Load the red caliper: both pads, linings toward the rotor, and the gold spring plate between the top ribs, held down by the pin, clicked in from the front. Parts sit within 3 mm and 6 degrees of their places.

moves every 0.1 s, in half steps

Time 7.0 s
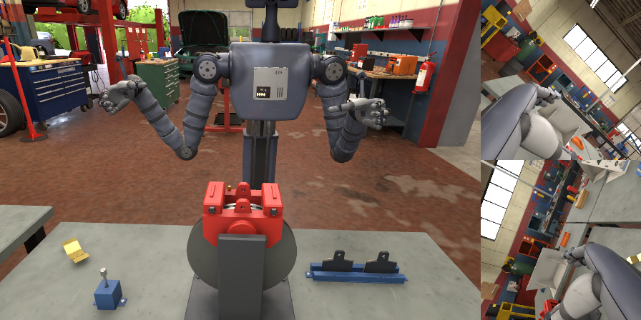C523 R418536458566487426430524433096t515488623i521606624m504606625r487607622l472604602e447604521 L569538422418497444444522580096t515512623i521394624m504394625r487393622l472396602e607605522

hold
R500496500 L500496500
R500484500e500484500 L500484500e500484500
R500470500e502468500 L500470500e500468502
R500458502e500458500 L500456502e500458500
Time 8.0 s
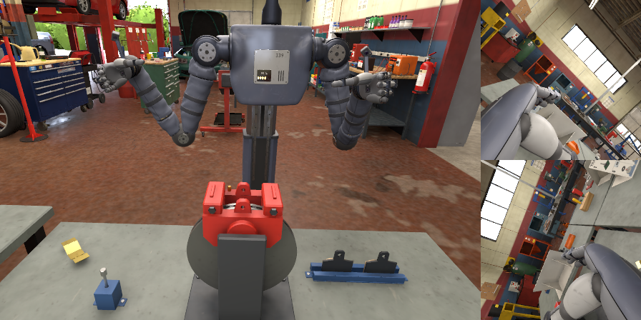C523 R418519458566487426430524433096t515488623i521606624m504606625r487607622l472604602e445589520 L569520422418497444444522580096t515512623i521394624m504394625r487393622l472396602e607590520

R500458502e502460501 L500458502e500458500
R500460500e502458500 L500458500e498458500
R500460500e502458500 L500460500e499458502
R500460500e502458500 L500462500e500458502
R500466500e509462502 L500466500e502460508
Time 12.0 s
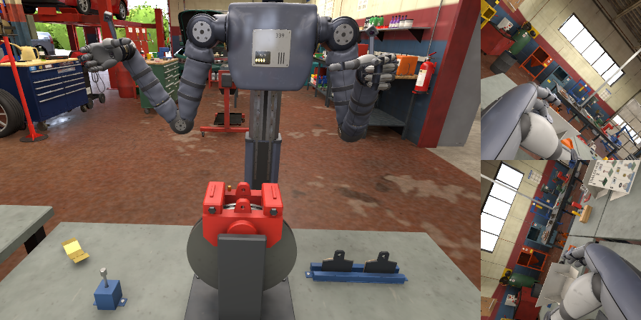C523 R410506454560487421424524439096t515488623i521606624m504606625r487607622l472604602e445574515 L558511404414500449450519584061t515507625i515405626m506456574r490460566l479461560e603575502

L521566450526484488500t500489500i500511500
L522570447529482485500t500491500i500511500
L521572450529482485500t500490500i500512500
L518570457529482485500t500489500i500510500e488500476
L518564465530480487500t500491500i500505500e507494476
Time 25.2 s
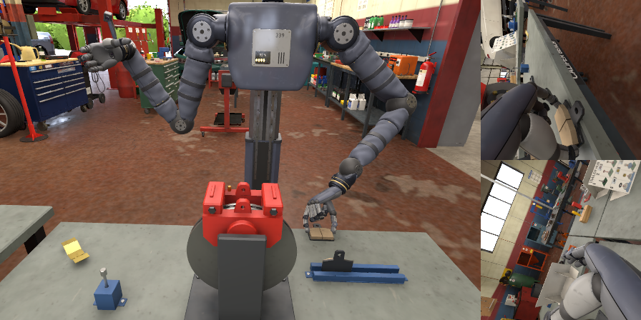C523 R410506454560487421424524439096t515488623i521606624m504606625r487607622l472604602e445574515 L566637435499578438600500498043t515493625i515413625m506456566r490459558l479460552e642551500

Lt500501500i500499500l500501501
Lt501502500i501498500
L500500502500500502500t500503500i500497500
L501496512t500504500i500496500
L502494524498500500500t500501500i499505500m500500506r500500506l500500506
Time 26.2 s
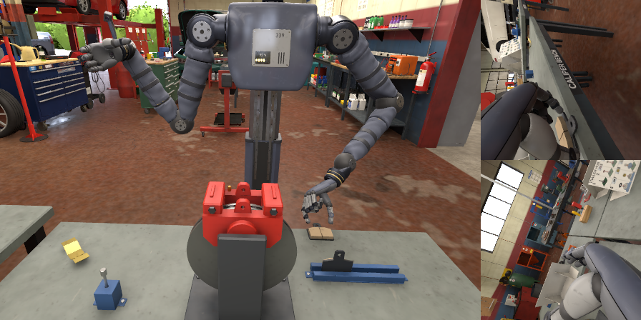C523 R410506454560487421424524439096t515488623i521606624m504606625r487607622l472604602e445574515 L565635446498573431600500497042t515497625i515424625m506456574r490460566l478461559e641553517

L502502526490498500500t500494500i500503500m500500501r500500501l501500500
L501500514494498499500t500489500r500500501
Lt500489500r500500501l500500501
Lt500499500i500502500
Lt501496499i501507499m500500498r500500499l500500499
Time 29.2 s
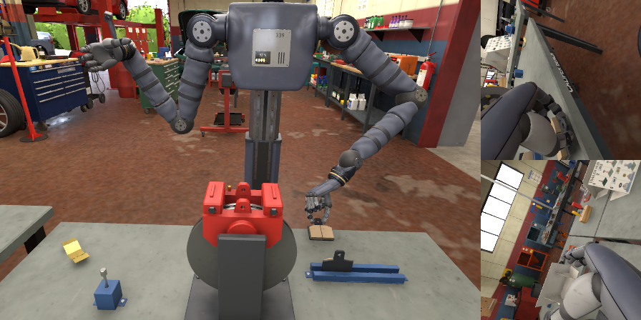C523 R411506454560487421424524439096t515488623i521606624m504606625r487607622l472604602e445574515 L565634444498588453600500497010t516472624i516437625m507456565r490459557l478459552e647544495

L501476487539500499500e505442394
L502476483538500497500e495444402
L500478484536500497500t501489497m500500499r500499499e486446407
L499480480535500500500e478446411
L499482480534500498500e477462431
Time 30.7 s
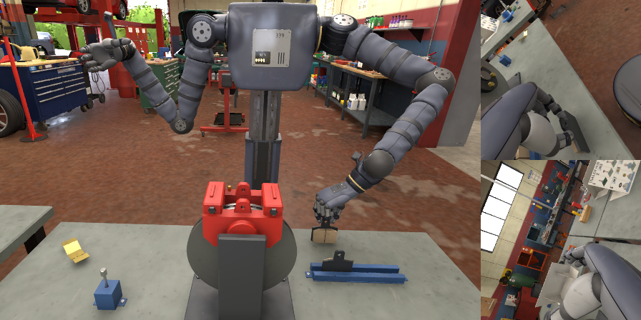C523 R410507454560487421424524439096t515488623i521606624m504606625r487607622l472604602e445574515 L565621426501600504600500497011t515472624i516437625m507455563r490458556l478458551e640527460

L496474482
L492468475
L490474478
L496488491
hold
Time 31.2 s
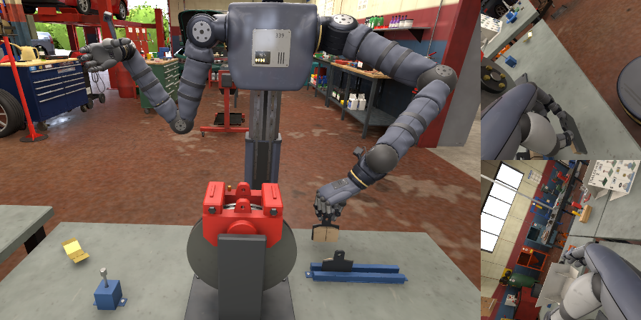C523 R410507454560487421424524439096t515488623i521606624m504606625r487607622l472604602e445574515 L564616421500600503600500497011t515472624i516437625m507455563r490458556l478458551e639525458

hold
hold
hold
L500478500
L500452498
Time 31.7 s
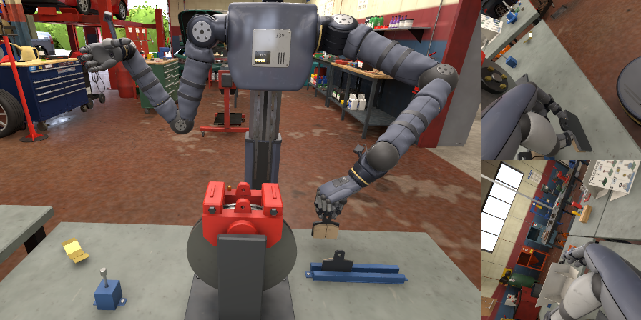C523 R410507454560487421424524439096t515488623i521606624m504606625r487607622l472604602e445574515 L564613421501600503600500497011t515472624i516437625m507455563r490458556l478458551e640525458

L492424492e513458493
L484408483e509452487
L473400474e500456482
L465402465e490462476
L460402460e482462469
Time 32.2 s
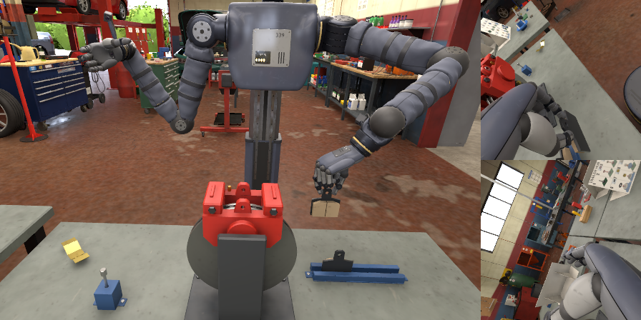C523 R411506454560487421424524439096t515488623i521606624m504606625r487607622l472604602e445574515 L559591416500600503600500497011t515472624i516437625m507455563r490458556l478458551e641514455

L459404458
L459404456
L457406457
L454408454
L451412452500498500500e453462458
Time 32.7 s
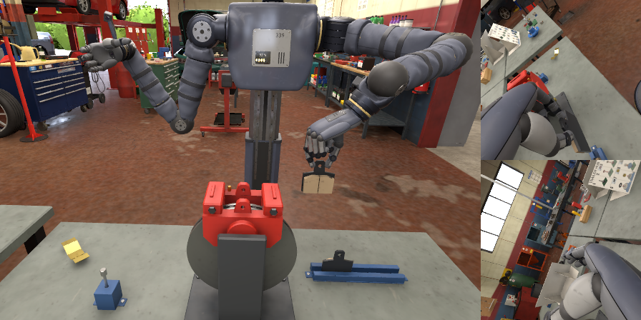C523 R411506454560487421424524439096t515488623i521606624m504606625r487607622l472604602e445574515 L548566404500600503600500497011t515472624i516437625m507455563r490458556l478458551e634505445

L449416449e449458459
L446420445
L438428441
L432442438
L419464443
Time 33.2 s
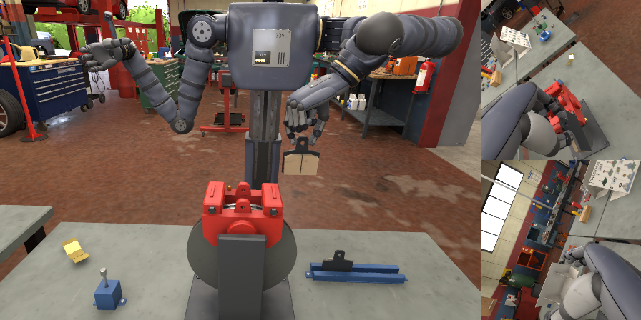C523 R411506454560487421424524439096t515488623i521606624m504606625r487607622l472604602e445574515 L530545387500600504600500498011t515472624i516437625m507455563r490458556l478458551e616497434

L406488453e397492463
L398502463e392496470
L398508471e392502479
L413512480e406506488
L435510485
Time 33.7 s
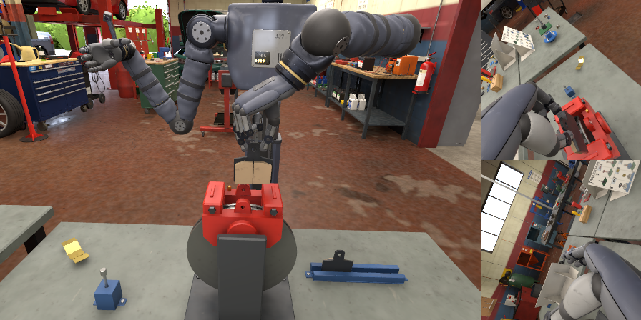C523 R410507454560487421424524439096t515488623i521606624m504606625r487607622l472604602e445575515 L505546378501600504600499497011t515472624i516437625m507455563r490458556l478458551e588497427

L465506492
hold
hold
hold
hold
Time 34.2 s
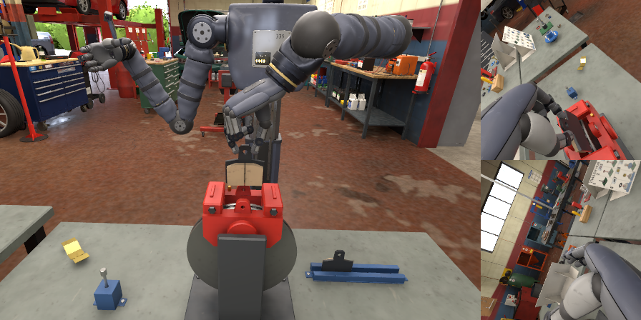C523 R411506454560487421424524439096t515488623i521606624m504606625r487607622l472604602e444575515 L503547377500600504600500498011t515472624i516437625m507455563r490458556l478458551e583497427

hold
L498506500500500502500
L499512502501500504500
L501518504
L501522504
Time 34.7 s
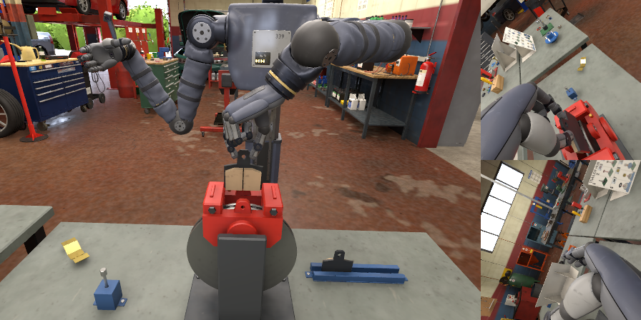C523 R411506454560487421424524439096t515488623i521606624m504606625r487607622l472604602e444575515 L502550378499600504600501498011t515472624i516437625m507455563r490458556l478458551e584499427

L502524508
L501522512
L501520512
L500518510
L500518508
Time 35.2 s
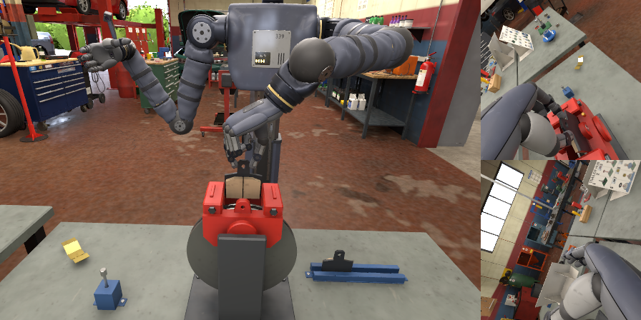C523 R410506454560487421424524439096t515488623i521606624m504606625r487607622l472604602e444575515 L502556380499600504600501498011t515472624i516437625m507455563r490458556l478458551e586503427

L501520504
L500528502496500501500
L500532500494500499500
L500536500492500500500e505512503
L500536502492500500500t501491498i501511497r500499500e507508502
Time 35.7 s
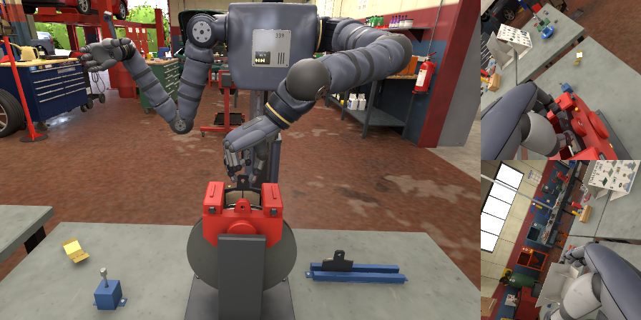C523 R410506454560487421424524439096t515488623i521606624m504606625r487607622l472604602e445575515 L502564380499600500600501498011t515472624i516437625m507455563r490458556l478458551e586507427

L500530502492500500500
L500524502492500500500
L500514500
L500510500
L500504500
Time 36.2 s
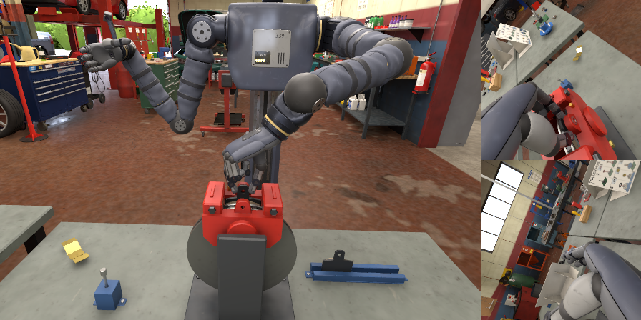C523 R410506454560487421424524439096t515488623i521606624m504606625r487607622l472604602e445575515 L502570380499600495600501498011t516472624i515437625m507455563r490457556l478458551e587509428

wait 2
L502500500t501495499i501505499
L502500500500502500500t501500500i500501500
Lt500502500i500499500
L500496502500498500500t500503500i500498500
L500470502t500504500i500496500
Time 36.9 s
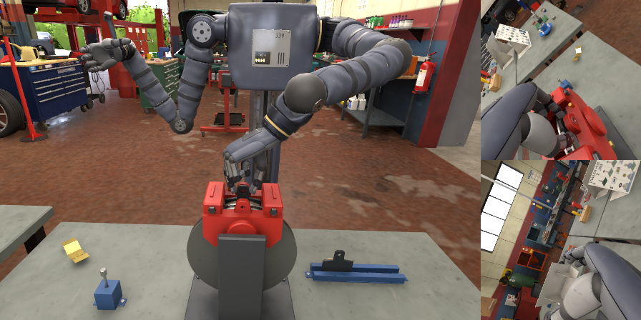C523 R410507454560487421424524439096t515488623i521606624m504606625r487607622l472604602e445575515 L502570380499600495600501497014t516474625i515436626m507455563r490457556l478458551e587509428

L507444502498500500500t500505500i500494500m500500502r500501502l500501501
L535442510492500502500t500502500m500501507r500500504l500500503
L566458519488500501500t499501500m500502508r500501504l500501504e589460510
L590482526484500500500t499503500i500495500m500501507r500503504
L599504528482500500500m499500505r500503504l501502504
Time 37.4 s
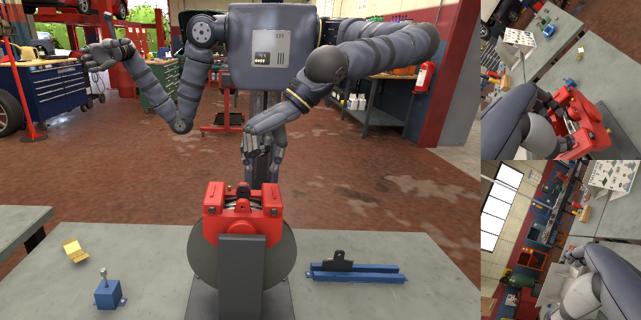C523 R410507454560487421425524439096t515488623i521606624m504606625r487607622l472604602e445575515 L514559384499599486600501498020t515478625i515429626m507457570r490459561l478459555e605500430

L598524530482500500500r500501505
L592532531482500500500t500501500m500500502l501501503
L588544530482500500500r500500502e588510549
L583552529482500500500m500500501r500500501l500500502e578508549
L579560530482500500500l500500501e567516550
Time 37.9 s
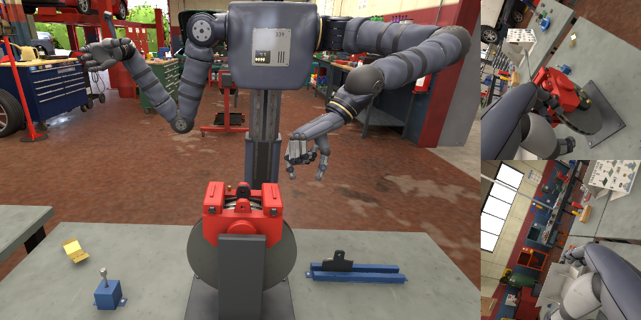C523 R410506454560487421424524439096t515488623i521606624m504606625r487607622l472604602e446574515 L539568391498595468600501498025t515481625i515425626m506457574r490460565l479461559e630502442

L575568529482500500500
L566574527482500500500
L560580529481500498500
L554586528479498499500
L547588526480498501500
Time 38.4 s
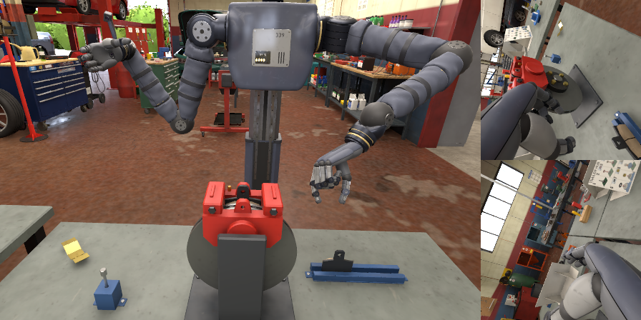C523 R410506454560487421424524439096t515488623i521606624m504606625r487607622l472604602e445574515 L556588399499588452600500498025t515481625i515425626m506457574r490460566l479461559e643512456

L542590523482500500500
L537588516484500500500
L522574499488500501500
L508554484
L500528484
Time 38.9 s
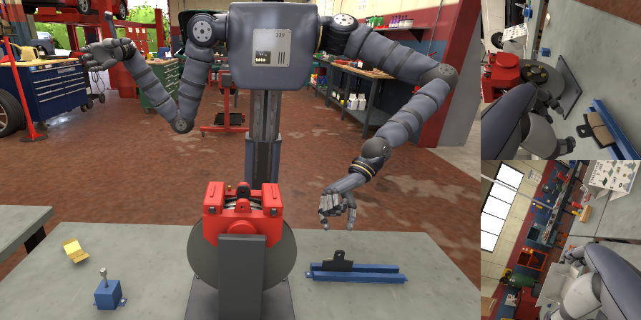C523 R411506455560487421424524439096t515488623i521606624m504606625r487607622l472604602e445574515 L564607401498581442600501498025t515481625i515425626m506457574r490460566l479461559e644526464

L500510492
hold
hold
hold
hold
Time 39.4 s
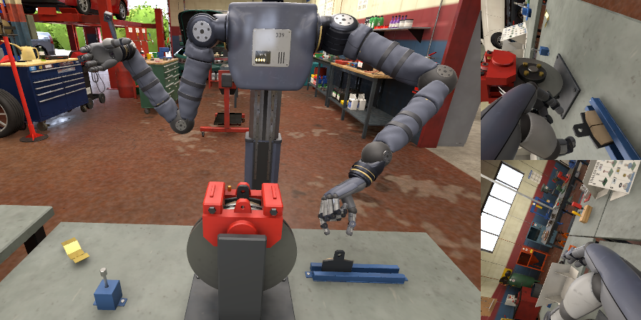C523 R411506454560487421424524439096t515488623i521606624m504606625r487607622l472604602e445574515 L564610399498581441600501498025t515481625i515425626m506457574r490460566l479461559e643526463

L501516487500500498500
L501534477
L500538475
L501534477
L500526482
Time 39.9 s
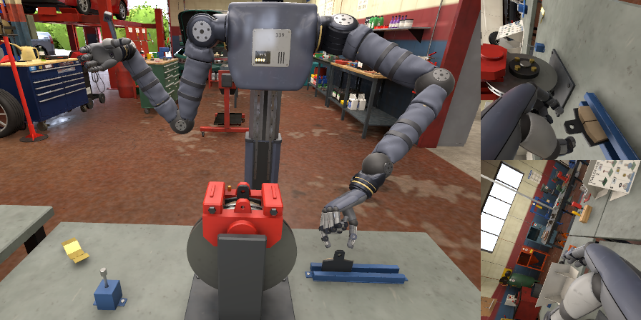C523 R410506454560487421424524439096t515488623i521606624m504606625r487607622l472604602e445574515 L564617394499581441600500498025t515481625i515425626m506457574r490460566l479461559e638528458

L501520485t500495500i500505500
L500514490i500506500
L498510492t500495500i500506500
L501506496t500495500i500507500
Lt500495500i500507500
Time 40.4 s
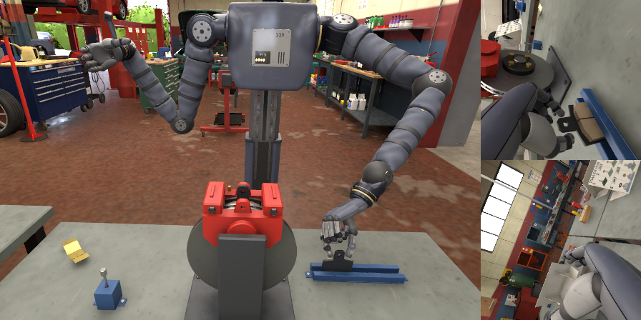C523 R410506454560487421424524439096t515488623i521606624m504606625r487607622l472604602e445574515 L564621391499581441600500498016t515475625i515432626m506457574r490460566l479461559e635528455

Li500507500
Lt500495500i500502499
Lt500498499i500505498
Lt500493498i501509497m500500499r500500499l500500499
Lt501490497i502513497m500500497r500500497l501500497
hold
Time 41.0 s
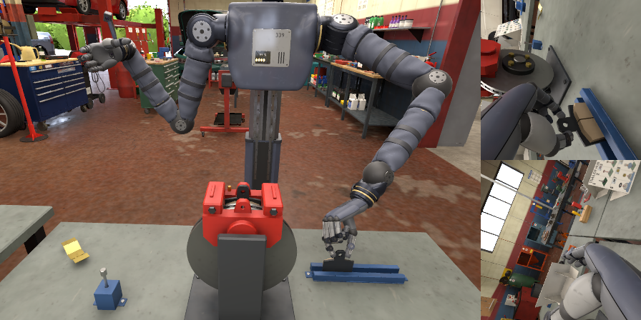C523 R410506454560487421424524439096t515488623i521606624m504606625r487607622l472604602e445574515 L564621391499581441600500498010t515472624i515437625m506456573r490460565l479461558e635528455

Lm500500497r500500497
Lm500500497r500500497l501500498
Lm500500497l500500498
Ri499500500m500493500r500499500 Lm500500497r500500497l500500498
Ri497500500m500467494r500480501l501492504 Lm500500497r500500497l500500498
Ri495500500m501444473r501448487l503463506
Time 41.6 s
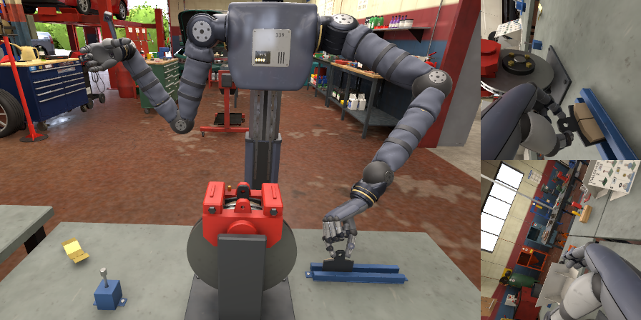C523 R410506454560487421424524439096t515488623i520606624m504595625r487602622l472603603e445574515 L564621391499581441600500498010t515472624i516437626m506456568r491460559l479461554e635528455

Ri495500500m502448456r502437457l507439486 Lm500500497r499499498l500499498
Rm501471460r502457447l507445457
Rr502485460l504472453 Lm500500497r499499498
Rm501498493r501498486l501496471 Lm500499498r500499499l500499499
Rm501499494r500500498l500501493
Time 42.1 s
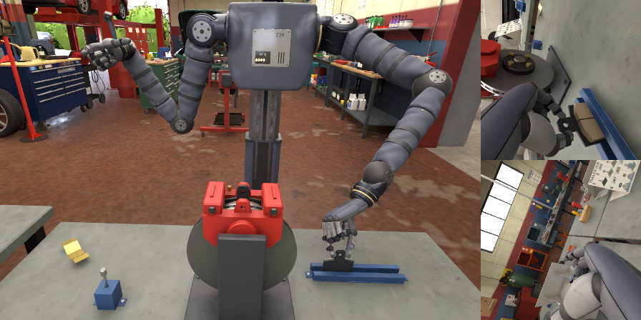C523 R410506454560487421424524439072t515488623i515605624m506543578r490540570l479539562e445574515 L564621391499581441600500498011t515472624i516437626m506456563r490459557l478459552e635528455

Rr500500498l501500498
R500500500t500502500i500496501m500500497r500501496l500500498 Li501510497r500499499l500499499
R494520493506498507500t500510501i500485501 L498484500
R486548483514496517500t500513501i500483497 L496462501
R477570475522494523500t500514499i500486494 L491432496
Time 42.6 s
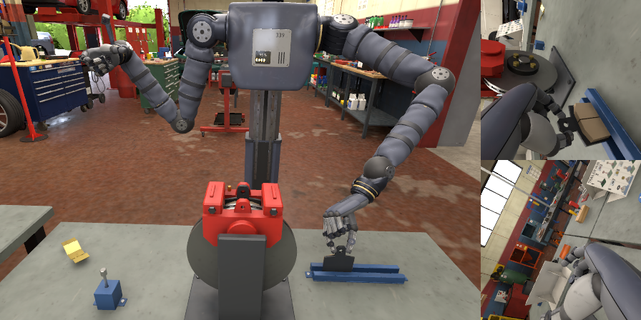C523 R409512452561495421424523439056t515496624i515591625m506543574r490541566l479539560e445574516 L564617391499581441600500498011t516472624i515437626m506455563r490458556l478458551e636526455

R475578471525494527500t500512493i501487484 L486412495
R473582472525494529500t500513485i500496492 L477400489
R474584469525494529500t500510485i500497492 L467400483
R474584469525494529500t500506495i500498497e488496511 L462402478
R476582469525494529500t500497503i500499498 L459402477
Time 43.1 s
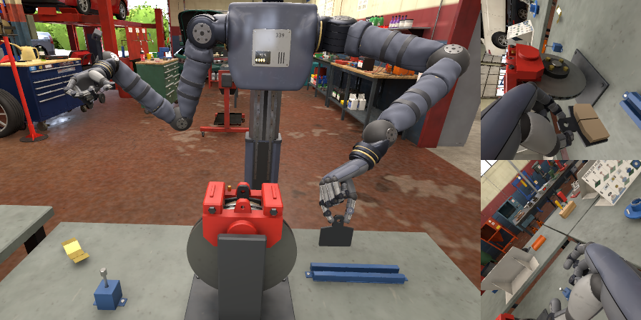C523 R402537444563532429423516438032t515515611i516579610m506543574r490541566l479539560e443573521 L557590387499581441600500498011t516472624i515437626m506455563r490458556l478458551e639512452

R476582469525494529500t500500499 L460402479
R476582469525494529500t500503497i500498500m500500499l500500499 L458400479
R476582469525494529500t500507495i500495499m500500497r500500497l501500497 L456402480
R476584469525494529500t500506498i501494499 L456404478
R476584469525494529500t500498499i500501499m500500501r500500501l500500501 L451406477
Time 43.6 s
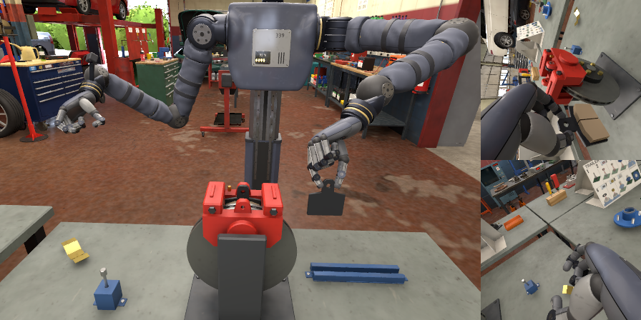C523 R395561435555563444424510436025t516519608i516575609m506543572r490540563l479539557e439572524 L545564381499581441600500498011t516472624i515437626m506455563r490458556l478458551e634497445

R477582466525494529500r500500502l500500502 L449408475
R479582466525494529500 L441414475
R478582468525494529500 L430424474
R478584468525494529500 L416446477
R477584466524494529500 L404472484t499489497r500499500
